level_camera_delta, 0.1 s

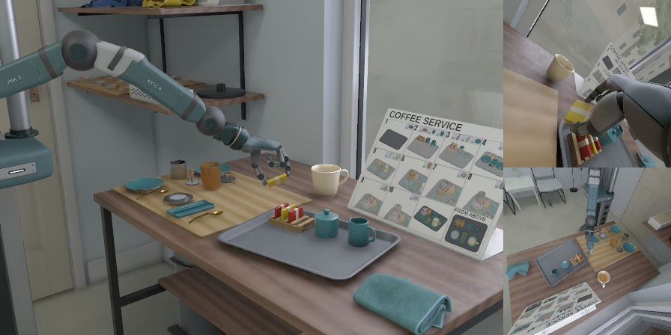R 54 478 1485, 31 95 0, 93 -31 18, 33, tips 16 13 124, 14 77 125, 6 45 63. Base. Camera 586, -1 29 96, 100 2 0

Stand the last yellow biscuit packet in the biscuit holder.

R509500483484491496485t501512499i501489499m500500500 B500500500
